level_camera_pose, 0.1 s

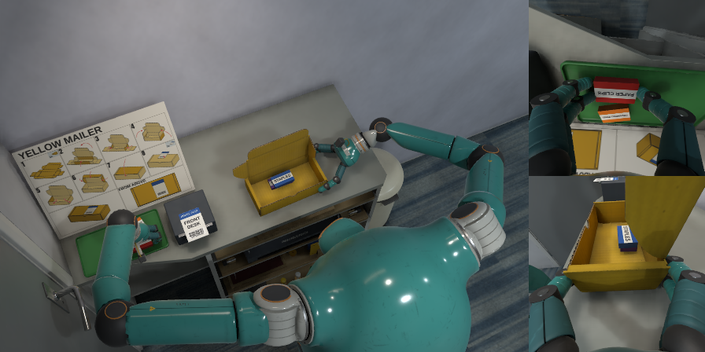R 96 1451 793, -84 40 -36, -40 -1 92, 104, tips 0 -61 146, 12 60 147, -12 61 147. L -408 1460 576, -6 98 17, -92 1 -40, 58, tips 0 36 145, 12 -41 146, -12 -37 147. Base. Camera 2332, -3 88 47, 100 4 0
R524863448416540464460499592104t500500500i500500500m500500500 L398865394494598517408501460058t500500500i500500500m500500500 B500500500

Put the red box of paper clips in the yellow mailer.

R524863448416540464460499592089t500527501i500476501m500477501 L398865394493598516408500461041t500490498i500508500m500511498
